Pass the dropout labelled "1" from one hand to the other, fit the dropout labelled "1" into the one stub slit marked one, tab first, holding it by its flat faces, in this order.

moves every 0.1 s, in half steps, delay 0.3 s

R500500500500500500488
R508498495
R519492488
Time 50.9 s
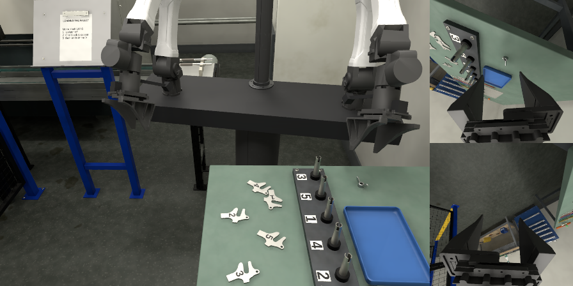C536 R441633448490585448568467434075 L587632415487585448592530525075

R538488476500498500500
R560482462502492502500
R583482447504486504500
R600480437504482504500
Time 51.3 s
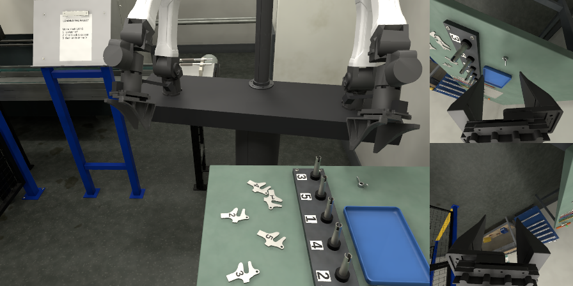C536 R443632447490585448568467434063 L587632415487585448592530525075

R610486432507482505500
R616490432507482505500
R617498431507480505500
R614504432505480506500
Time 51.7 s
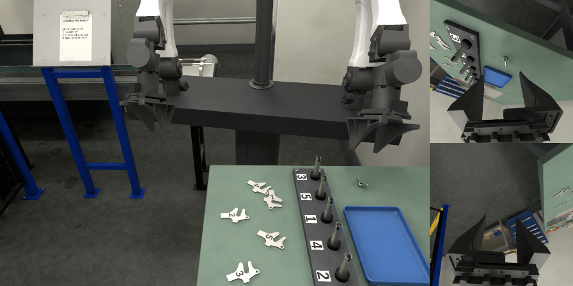C536 R459629437494586449574470440063 L587632415487585448592530525075

R614508434505482506500
R618508433505482506500
R622510435505482506500
R624512433505480508500
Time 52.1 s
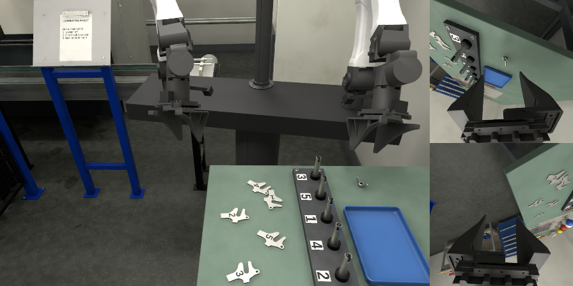C536 R480628424497587451582475449063 L587632415487585448592530525075

R624518433503480508500
R622522433503478508500
R612526440503478510500
R601528443503476510500
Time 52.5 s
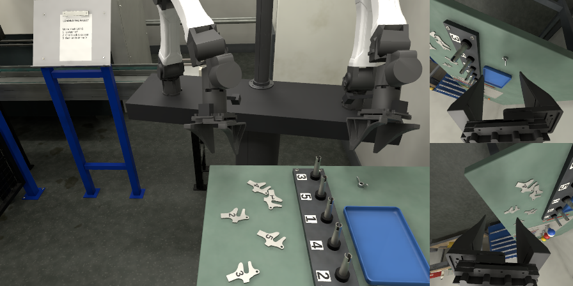C536 R502629411499588452589479459063 L587632415487585448592530525075

R584530453503476510500
R567532465503476510500
R548532477501478510500
R531530487501482508500
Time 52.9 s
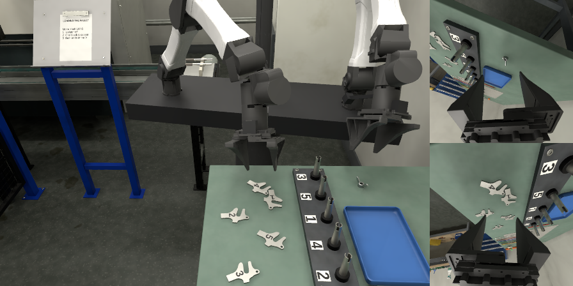C536 R523633399502588453595483473063 L587632415487585448592530525075

R516522496501488506500
hold
R502506500
hold
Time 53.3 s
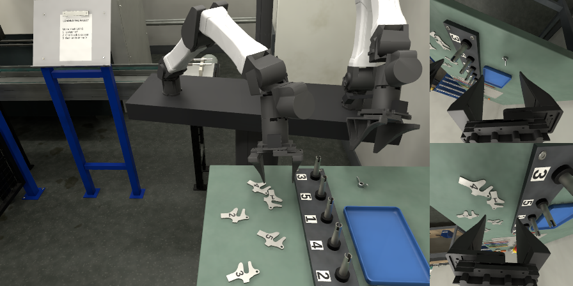C536 R531638395503589454598489485063 L587632415487585448592530525075

hold
R500514496500498504500
R491524491503498510500
R487538491503498514500
R485546494504500516500
R485548495503500514500
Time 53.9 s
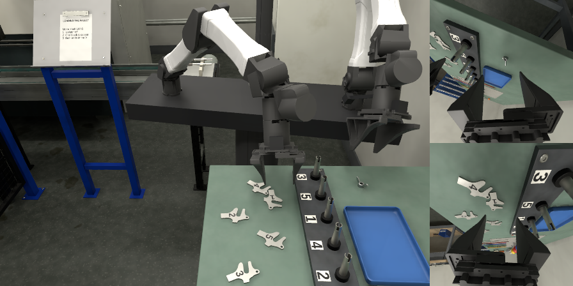C536 R531639394503589454598490486063 L587632415487585448592530525075

R487542491503502508500
R494534497502500504500
R496526496
R498518496
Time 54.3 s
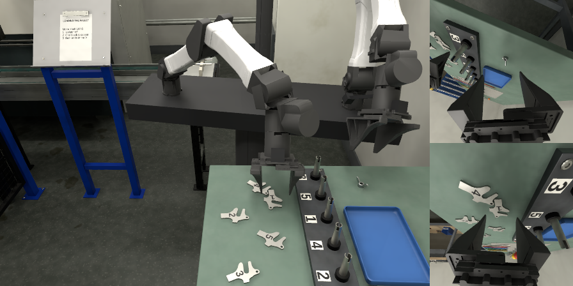C536 R528646393495590456599499486063 L587632415487585448592530525075

hold
hold
R493512495500500502492
R491514493
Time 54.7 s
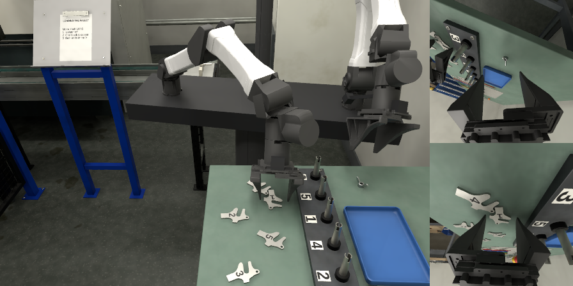C536 R528650393494590457599500486063 L587632415487585448592530525075

R493512493
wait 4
R493514493500502502460
R493514493500502502460
R493512493498502500460
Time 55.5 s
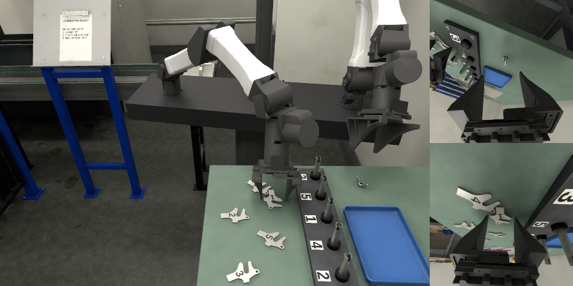C536 R528650393494590457599501487055 L587632415487585448592530525075

R493512495500502500490
R494514497500502502490
R494512497500500502490
hold
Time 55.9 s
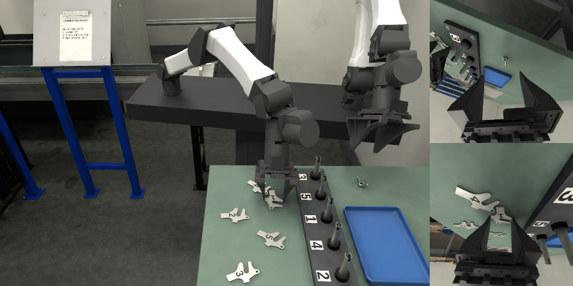C536 R528650392494590456599501487044 L587632415487585448592530525075

R494514497
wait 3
R492498497 L498488498500500500460
R492482499500500500500 L496472496502502502460
R496452500501496494500 L487452487507510507460
R502416502498486482500 L472436479513522513500
R508378503494470464500 L456428468520532518500
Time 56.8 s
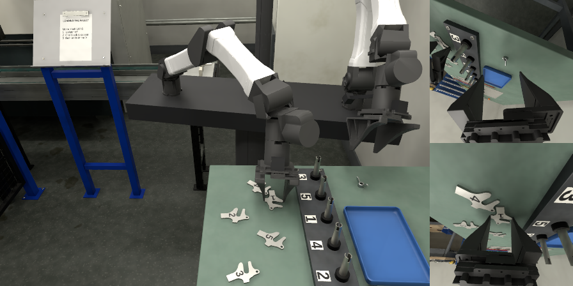C536 R528650392494590456599501487044 L587632415487585449592530525068

R513356507489456451500 L444424462526536521500
R515360512480446444500 L433426453527536523500
R516378518474442444500 L426430447525534526500
R515408529471438449500 L416438448525534528500
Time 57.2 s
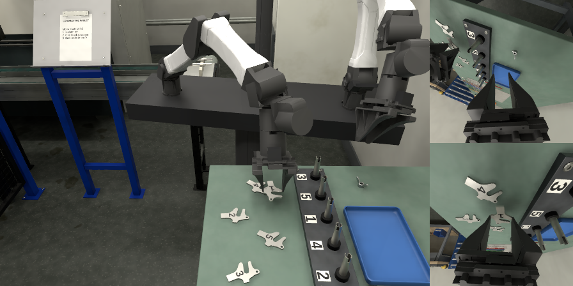C536 R527640394506591458600491495044 L582621411475587458592535516028

R515428529465438453500 L412444451525532528500
R511446529462444460500 L411456457527530529500
R509454525462450466500 L418468466525528532500
R506460519463460472500 L431482479523524530500
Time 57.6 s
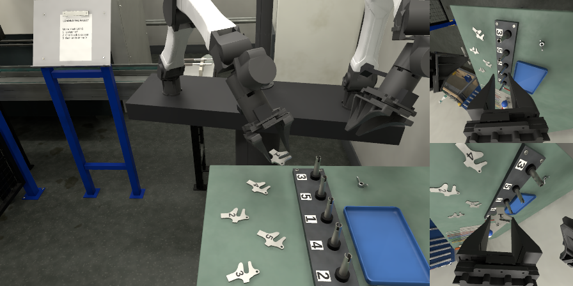C536 R531617396552574457585460534044 L569607402454586480588548502028

R505466514467466475500 L445492490521522526500
R503472508474476483500 L462502500514516521500
R502478504481484488500 L474506505510510515500
L486504503
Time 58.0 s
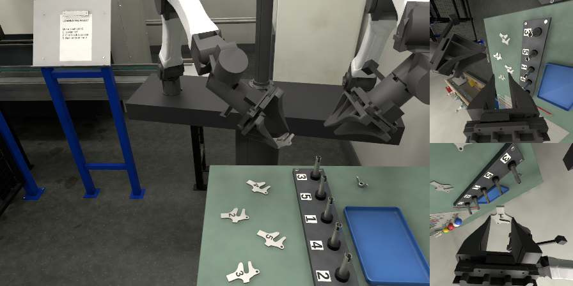C536 R532610402580550465558455568044 L554600395436577503577564496028

R500488502494496497500 L494502501502502504500
hold
hold
R500488498 L477504506502502502500
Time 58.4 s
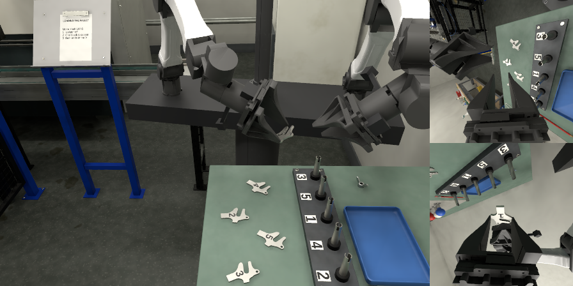C536 R533608403587539470546459579044 L549600395429569513570572496028

L459510514
L444520526504504500500
L443526534504506500500
L451526533
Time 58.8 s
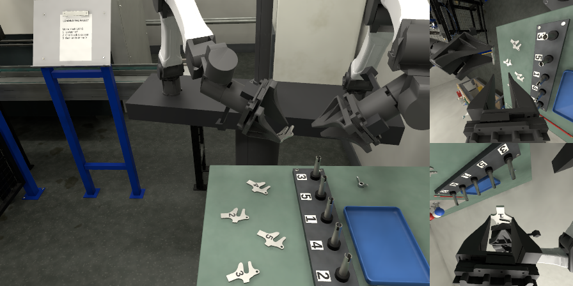C536 R533608403587539470546459579044 L548600395429569513569572496028

L461526528500502500500
L470520521500502500500
L477514514
L489506509
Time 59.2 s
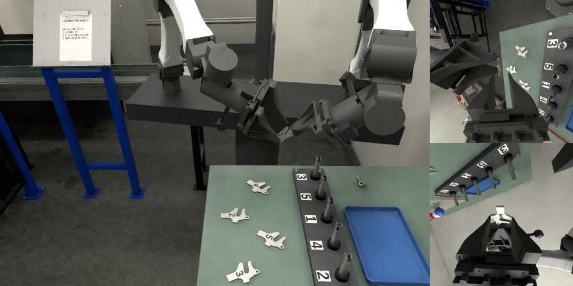C536 R533608403587539470546459579044 L538606401429569518569572496028

hold
hold
hold
L498498502500500500471
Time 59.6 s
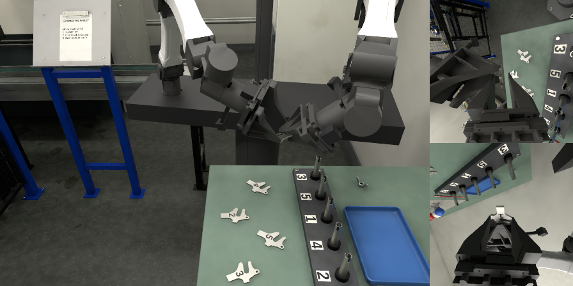C536 R533608403587539470546459579044 L534609404429568518569572495028

hold
hold
hold
hold
hold
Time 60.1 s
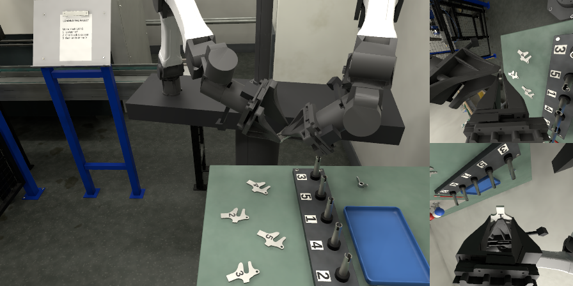C536 R533608403587539470546459579044 L533609404429568519569573496004

R500488498496498498518
hold
hold
hold
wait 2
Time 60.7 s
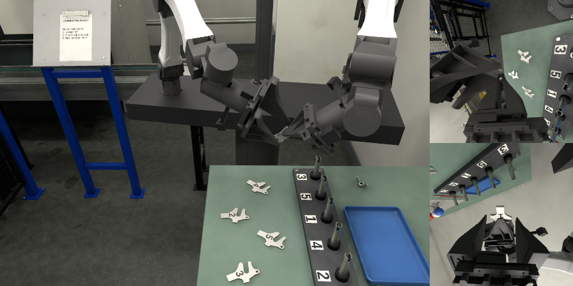C536 R533608403587539471545459579062 L533609404429568519569573495003

R488482501498500498514 L502498498498500498500
R474474505 L507496493498498496500
R453464509499502508500 L512492485491498487500
R439462510500504522500 L523492469483496474500
R458474506502506542500 L540492443474492459500
R490492499502506554500 L558496422469490449500
